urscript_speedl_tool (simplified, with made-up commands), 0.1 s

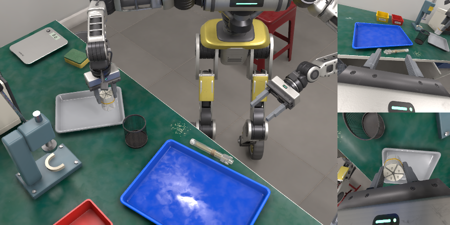R -246 1041 1000, 0 100 0, -89 0 -46, 49. L 284 1031 916, -79 34 -52, -55 0 84, 66. Camera 1936, -2 75 66, 100 3 0

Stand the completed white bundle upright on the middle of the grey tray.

right: speedl(in_tool([-0.190, 0.112, 0.090, 0.00, 0.00, 0.00]), a=5)
right: rq_move(150)
left: speedl(in_tool([0.000, 0.000, 0.000, 0.00, 0.00, 0.00]), a=5)
left: rq_move(101)
